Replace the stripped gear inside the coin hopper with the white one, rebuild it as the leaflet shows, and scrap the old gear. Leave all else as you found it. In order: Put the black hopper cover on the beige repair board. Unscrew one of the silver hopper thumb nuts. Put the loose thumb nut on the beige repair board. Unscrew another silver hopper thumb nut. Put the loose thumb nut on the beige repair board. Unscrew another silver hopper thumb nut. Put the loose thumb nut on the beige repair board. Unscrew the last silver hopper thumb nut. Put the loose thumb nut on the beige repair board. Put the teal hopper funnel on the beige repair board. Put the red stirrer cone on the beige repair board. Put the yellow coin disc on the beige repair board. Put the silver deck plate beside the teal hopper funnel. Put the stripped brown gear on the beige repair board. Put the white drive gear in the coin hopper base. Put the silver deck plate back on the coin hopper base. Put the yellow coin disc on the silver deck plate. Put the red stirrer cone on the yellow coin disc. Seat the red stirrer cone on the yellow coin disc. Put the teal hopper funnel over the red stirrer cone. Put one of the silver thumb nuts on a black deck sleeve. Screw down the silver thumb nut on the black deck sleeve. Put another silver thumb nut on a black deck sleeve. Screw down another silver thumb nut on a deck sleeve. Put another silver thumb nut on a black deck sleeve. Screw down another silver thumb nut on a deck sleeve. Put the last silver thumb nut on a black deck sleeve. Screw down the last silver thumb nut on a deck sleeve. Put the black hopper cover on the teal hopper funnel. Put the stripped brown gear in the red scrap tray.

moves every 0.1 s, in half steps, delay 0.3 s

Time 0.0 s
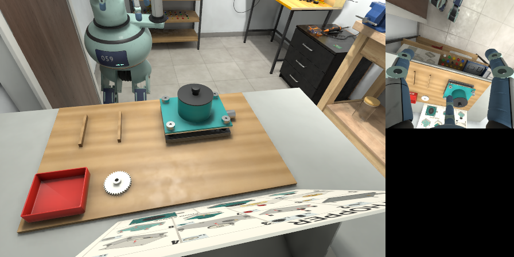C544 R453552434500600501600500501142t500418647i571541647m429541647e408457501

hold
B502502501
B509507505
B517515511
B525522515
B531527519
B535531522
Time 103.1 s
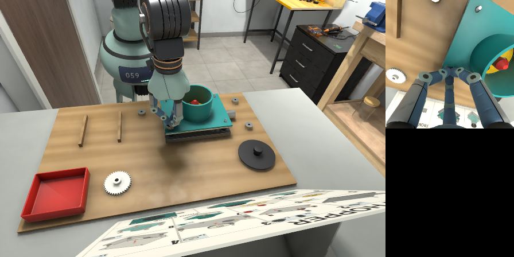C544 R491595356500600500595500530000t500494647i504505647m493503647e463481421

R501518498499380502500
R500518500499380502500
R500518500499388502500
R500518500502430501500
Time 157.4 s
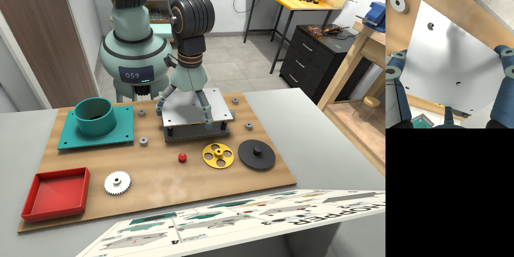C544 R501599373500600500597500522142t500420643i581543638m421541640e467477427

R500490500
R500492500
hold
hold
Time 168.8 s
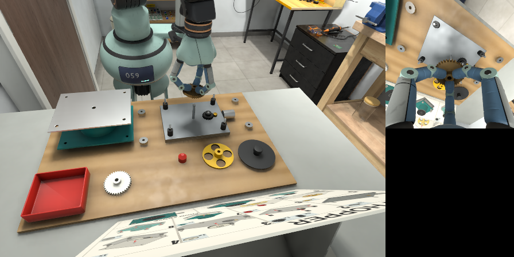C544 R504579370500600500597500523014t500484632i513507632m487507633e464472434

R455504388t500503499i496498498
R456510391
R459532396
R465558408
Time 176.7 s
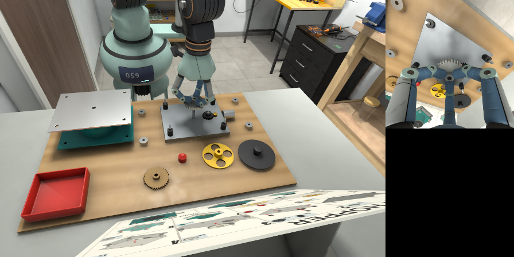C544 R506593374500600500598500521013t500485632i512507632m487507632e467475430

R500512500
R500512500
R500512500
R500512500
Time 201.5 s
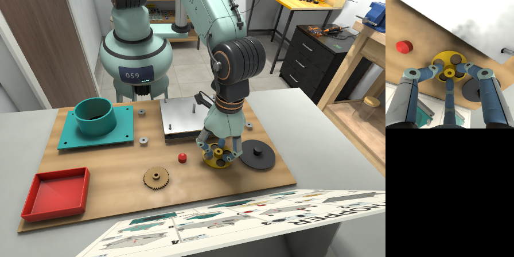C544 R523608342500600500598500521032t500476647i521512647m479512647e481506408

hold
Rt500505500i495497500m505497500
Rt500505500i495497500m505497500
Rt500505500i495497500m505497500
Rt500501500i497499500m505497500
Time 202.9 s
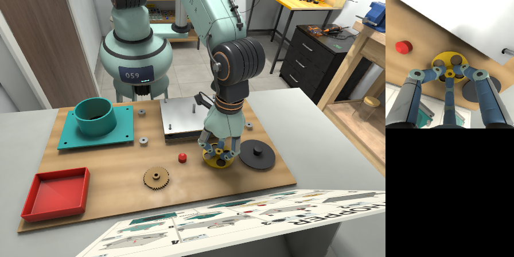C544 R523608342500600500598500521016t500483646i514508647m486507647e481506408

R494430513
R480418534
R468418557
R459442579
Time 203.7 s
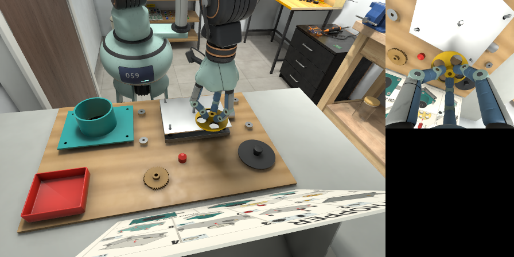C544 R514585359501600499598499521016t500483646i514508647m486508647e471481424

R480526540
R492520516
hold
hold
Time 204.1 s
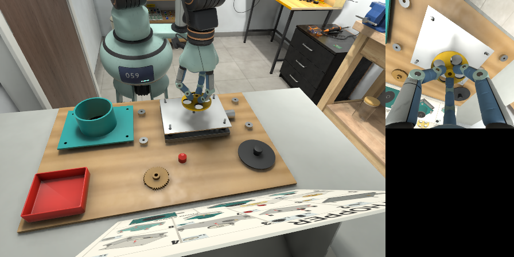C544 R507587373501600500598499521016t500484646i514507646m487508646e466474432

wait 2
R498502499
R496506499
R498510499
R500510500
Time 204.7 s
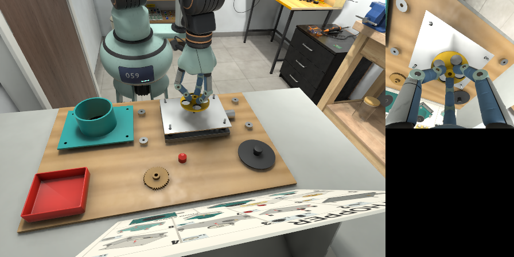C544 R506589374500600500598500521016t500484646i514507646m487508646e466474432

R500510500
R500512500
R500512500
R500510500
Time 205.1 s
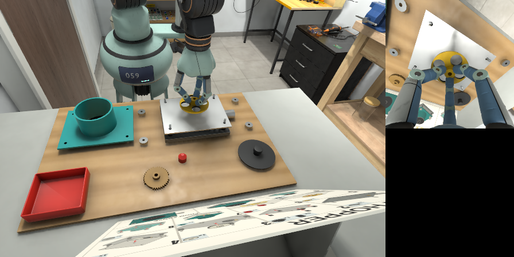C544 R506591374500600500598500521016t500484646i514507646m487508646e467474431

R500510500
R500512500
R500512500
R500510500
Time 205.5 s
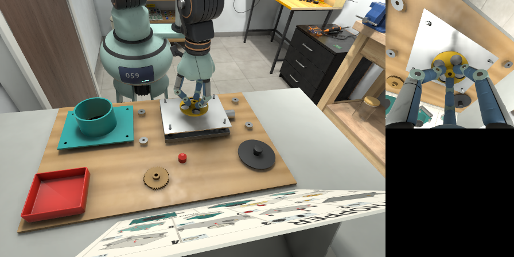C544 R506593374500600500598500521016t500484646i514507646m487508646e467475430

R500510500
R500512500
R500512500
R500510500
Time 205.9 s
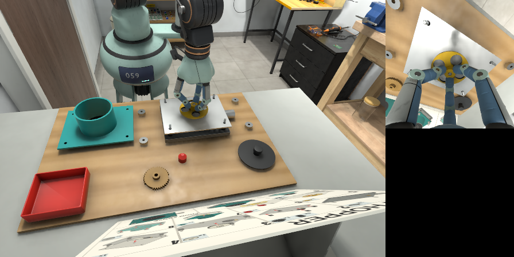C544 R506596374500600500598500521016t500484646i514507646m487508646e468476429

R500506500
hold
hold
R500500500
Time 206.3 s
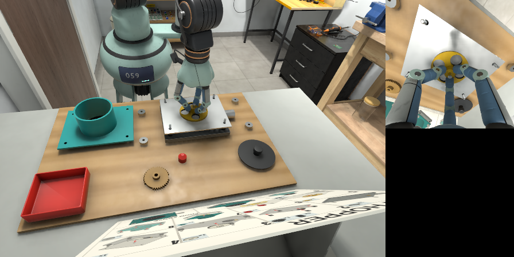C544 R506598374500600500598500521016t500484646i514507646m486508646e468477428

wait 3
Rt500506497i492496496m507496496
Rt500501499i498499499m502499499
Rt500498500i501501500m499501500
Rt500496500i503501500m497502500
Rt500494500i506503500m494503500
Rt500494500i506504500m494504500
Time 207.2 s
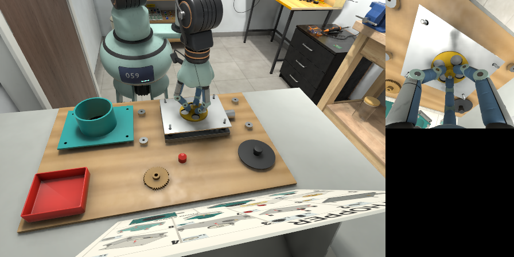C544 R506598374500600500598500521018t500483646i515508646m485508646e468477428

Ri504503500
Rm498501500
R500492500
R500466500
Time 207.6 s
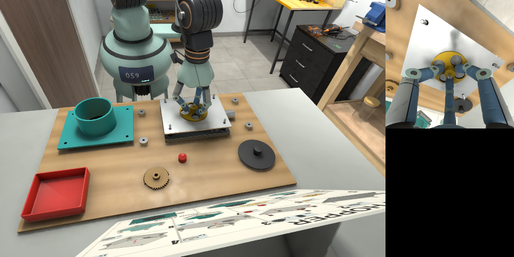C544 R506598374500600500598500521029t500477646i520511646m481511646e468477428

R498446487
R490448448
R484462408
R480484384
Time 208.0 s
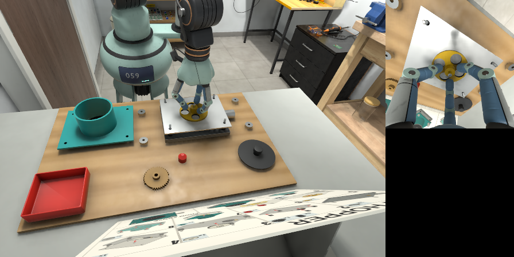C544 R506593374500600500598500521033t500476646i521512646m479512646e467475430

R478508381
R480536390
R485556411
R492566447
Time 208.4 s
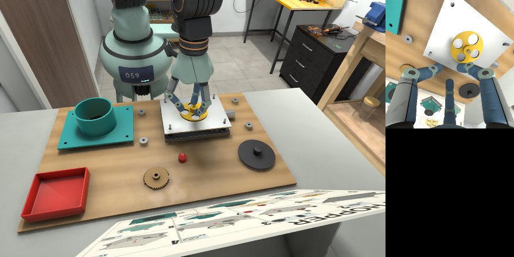C544 R502587354500600501598499521033t500476646i521512646m479512646e467484419

R497558478
R499532496
hold
hold
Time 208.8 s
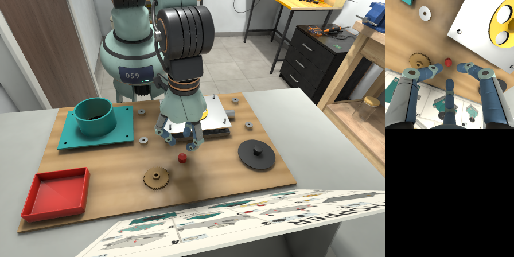C544 R499598338500600501598499521033t500476646i521512646m479512646e468496408

hold
R502524501
R502544501499500502500
R501542498
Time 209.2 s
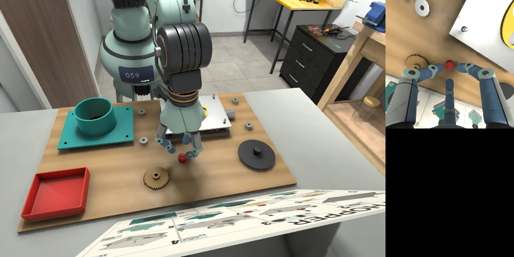C544 R499601338500600500598499521033t500476646i521512646m479512646e469497408

R501526498
R500512500
hold
hold
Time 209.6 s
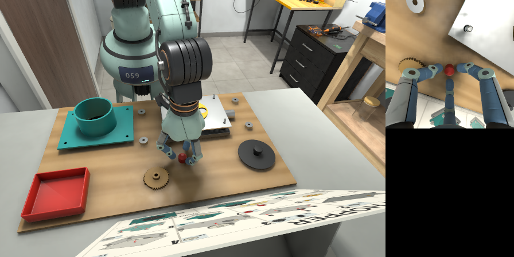C544 R500608337500600500598500521033t500476646i521512646m479512646e470500406

R500500500t500504500i496498500m504498500
hold
Rt500504500i496498500m504498500
Rt500504500i496498500m504498500
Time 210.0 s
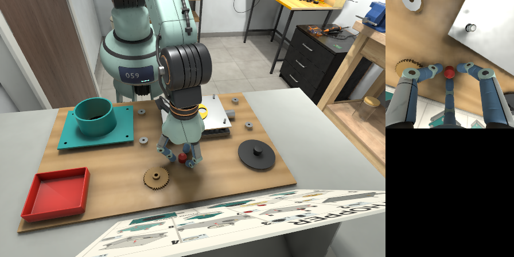C544 R500609338500600500598500521031t500476646i521512646m479512646e470501406

Rt500504500i496498500m504498500
Rt500504500i496498500m504498500
Rt500499500i496497500m500499500
Rt500509496i487492493m513492493
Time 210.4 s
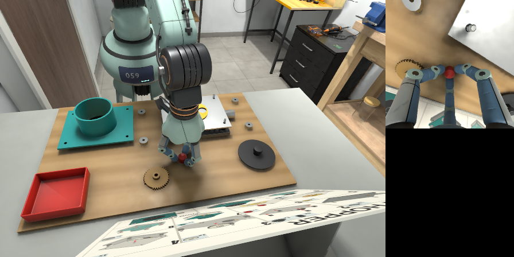C544 R500609338500600500598500521021t500482646i516509647m484509647e470501406

Rt500520489i475486482m526485482
Rt500525485i472484477m530484477
Rt500523486i473485479m529484478
Rt500523486i473485479m530484478
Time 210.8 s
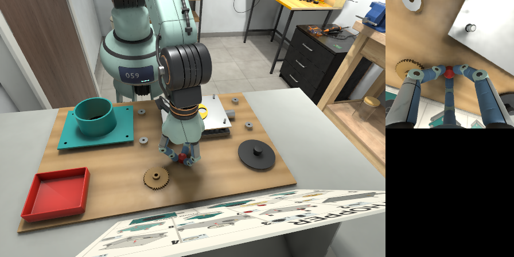C544 R500609338500600500598500521016t500483646i513507646m486508646e470501406

Rt500523486i472484478m530483477
Rt500524486
Ri471484477m531483476
R500498500t500525485i470483476m532482475
R500488500i470483475m532482474
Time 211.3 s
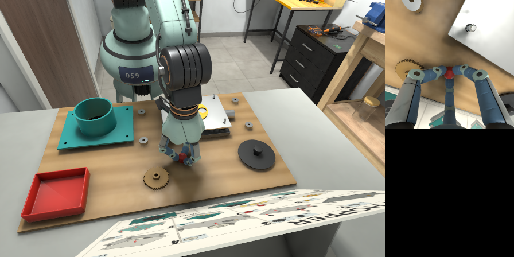C544 R500609338500600500598500521015t500484645i513507645m486508646e470501406

R499474502t500526484i469482474m533481473
R502450507
R503428516
R506418540
R512422567
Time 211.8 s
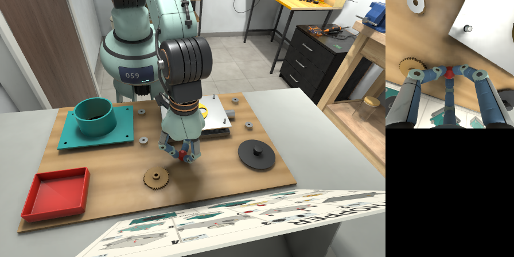C544 R500603338500600500598500521015t500484645i513507645m486508646e469497408

R517446590
R518474605
R519494607
R519502601
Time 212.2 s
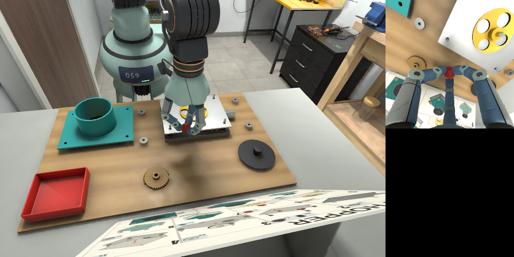C544 R502588348500600499598500521015t500484645i513507645m486508646e468487416

R513516574
R508526545
R503520518503500499500
hold
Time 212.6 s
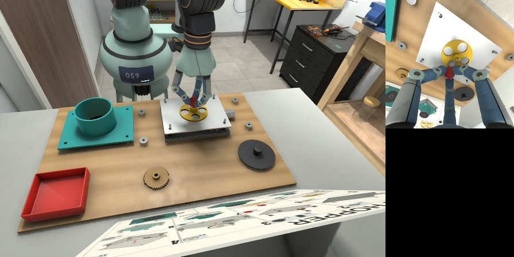C544 R506588372499600499598501521015t500484645i513507645m486508646e466474431

R500500500
hold
hold
R500502500
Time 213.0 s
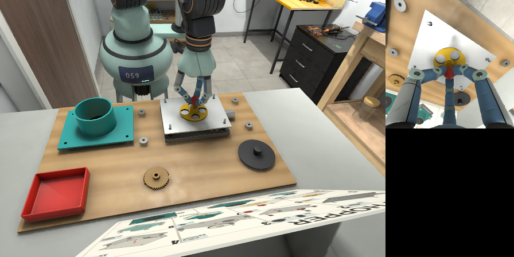C544 R506590374500600500598500521015t500484645i513507645m486508646e467474431

R499504502
R499506502
R500510500
R501512498
R501510498
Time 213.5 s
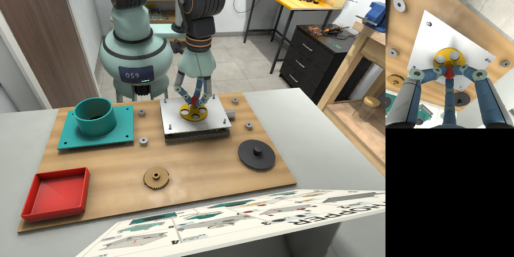C544 R506591375500600500598500521015t500484645i513507645m486508646e467474431

R500510500
R500510500
R500508500
hold
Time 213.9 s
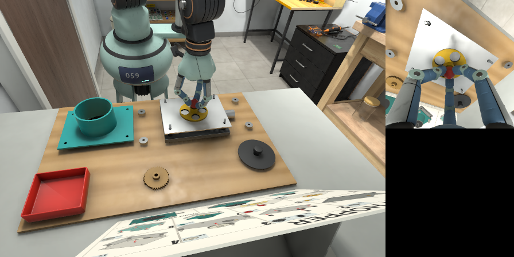C544 R506594374500600500598500521015t500484645i513507645m486508646e467475430

hold
R500506500i469483475
R500508500
R500512500
R500518500
R500520500
R500522500
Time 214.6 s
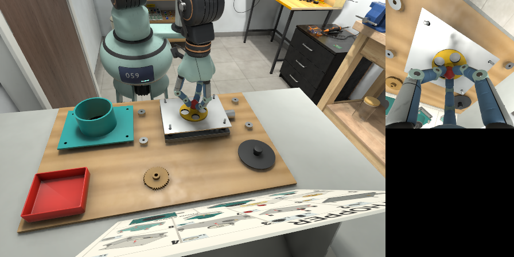C544 R506594374500600500598500521015t500484645i513507645m486508646e468476430

R500526500
R503522499
R503522499
R503524499
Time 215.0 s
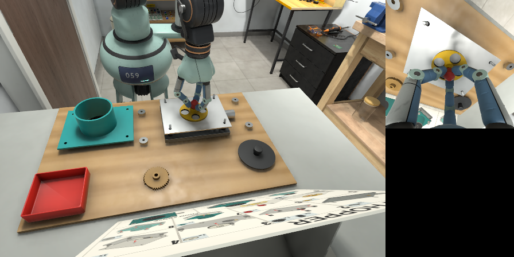C544 R506597375500600500598500521013t500486644i513500643m487510645e468476429

R503526499
hold
Rt500523486i471494480m526475476
Ri479502489m516471481
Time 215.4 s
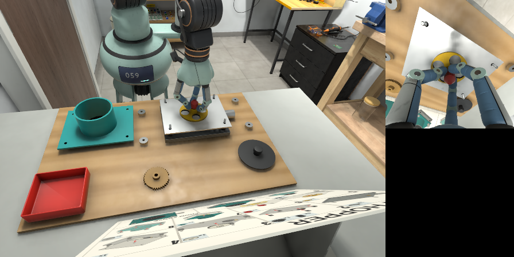C544 R506597375500600500598500521013t500486644i513498642m490514644e468477428

Rt500521487i477500486m515473481
R506506500
R506496500
R506492500
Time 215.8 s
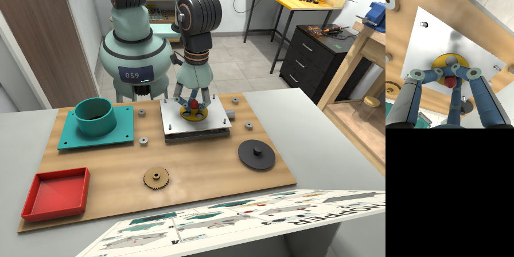C544 R505599375500600500598500521012t500488643i507490638m503518640e469477428

hold
hold
hold
R502500501500500500500
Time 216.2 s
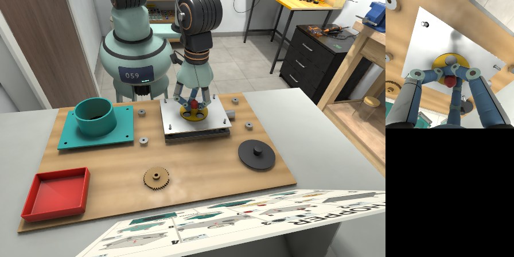C544 R505598374499600500598501521012t500488643i506490639m504517640e469477428

hold
Rt500523487i476500483m514472482
hold
R500500500500500500500
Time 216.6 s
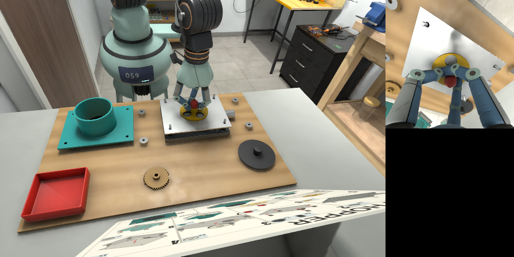C544 R505598374499600500598501521012t500488643i506490639m505518639e469477428

hold
Rt500522486i475499482m514470481
Rt500521486i476500482
Ri479497482m515474481
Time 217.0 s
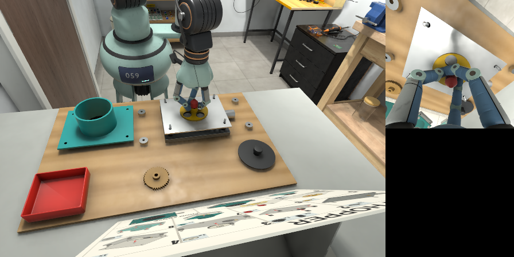C544 R505598374499600500598501521012t500490643i506491639m506518640e469477428

Rt500511492i487501490m507478488
Rt500494501i505511502m490488501
Rt500483504i519519507m475497507
Rt500481505i523523509m472498508
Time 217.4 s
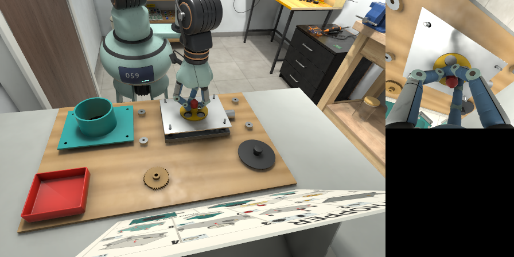C544 R505598374499600500598501521012t500490643i506490639m509519639e469477428

Rt500487503i520521507m475498505
Rt500497501i506512503m483500502
Rt500502500i498504501m493497501
Ri495502500m501496500
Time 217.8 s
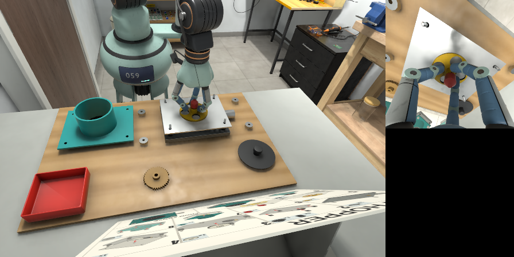C544 R505598375499600500598501521034t500473647i524508646m484517646e469477428

Ri495500500
Rt500501500i496499500m504498499
Ri496499500m503499500
R502494501t500501500i497498500
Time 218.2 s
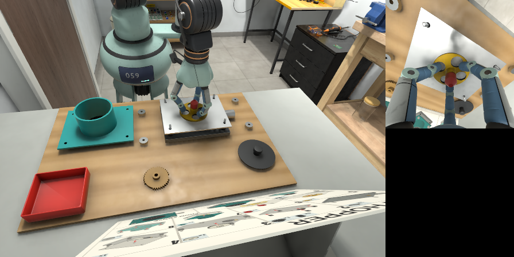C544 R505598374499600500598501521040t500473647i524515647m475514647e469477428

R504468499501500498500t500501500i497498500m501500500
R498440499t500494500i506502500m494504500
R468430494t500482500i518509500m483510500
R433436486t500471500i528515500m474515500
